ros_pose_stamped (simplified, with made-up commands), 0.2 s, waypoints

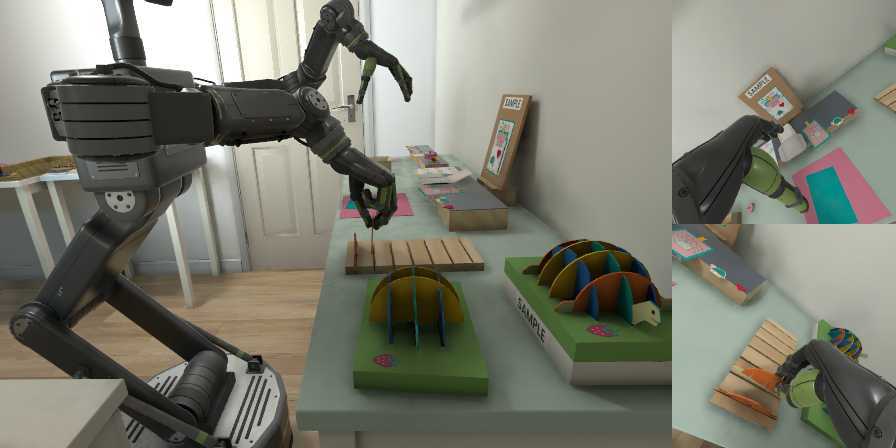R 533 -217 85, 0 0 -100, 100 -3 0, 0, tips 15 41 124, 24 53 125, 6 53 125, -9 40 62, -21 39 56. L 575 133 286, 0 0 -100, -100 0 0, 96, tips 15 12 123, 21 -106 124, 4 -106 125, -13 -107 122, -28 -104 102. Camera 525 -885 312, -8 94 -33, 100 7 -7
right_pose: {position: {x: 0.5333, y: -0.2171, z: 0.0847}, orientation: {x: -0.717, y: -0.697, z: 0.001, w: 0.001}}
right_gripper: {position: 0.0000}
right_thumb: {thumb_x: 0.0148, thumb_y: 0.0408, thumb_z: 0.1238}
right_index: {index_x: 0.0236, index_y: 0.0529, index_z: 0.1255}
right_middle: {middle_x: 0.0060, middle_y: 0.0530, middle_z: 0.1251}
right_ring: {ring_x: -0.0095, ring_y: 0.0403, ring_z: 0.0620}
right_little: {little_x: -0.0205, little_y: 0.0394, little_z: 0.0561}
left_pose: {position: {x: 0.5749, y: 0.1334, z: 0.2856}, orientation: {x: 0.707, y: -0.707, z: -0.001, w: 0.000}}
left_gripper: {position: 0.0960}
left_thumb: {thumb_x: 0.0150, thumb_y: 0.0120, thumb_z: 0.1231}
left_index: {index_x: 0.0211, index_y: -0.1056, index_z: 0.1242}
left_middle: {middle_x: 0.0040, middle_y: -0.1062, middle_z: 0.1253}
left_ring: {ring_x: -0.0126, ring_y: -0.1069, ring_z: 0.1215}
left_little: {little_x: -0.0281, little_y: -0.1044, little_z: 0.1022}

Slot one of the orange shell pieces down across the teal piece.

right_pose: {position: {x: 0.5347, y: -0.2275, z: 0.1145}, orientation: {x: -0.761, y: -0.648, z: -0.001, w: -0.002}}
right_thumb: {thumb_x: 0.0168, thumb_y: 0.0558, thumb_z: 0.1188}
right_index: {index_x: 0.0218, index_y: 0.0447, index_z: 0.1224}
right_middle: {middle_x: 0.0055, middle_y: 0.0457, middle_z: 0.1220}
right_ring: {ring_x: -0.0094, ring_y: 0.0403, ring_z: 0.0590}
right_little: {little_x: -0.0206, little_y: 0.0394, little_z: 0.0546}
left_pose: {position: {x: 0.5751, y: 0.1336, z: 0.2856}, orientation: {x: 0.707, y: -0.707, z: -0.002, w: 0.000}}
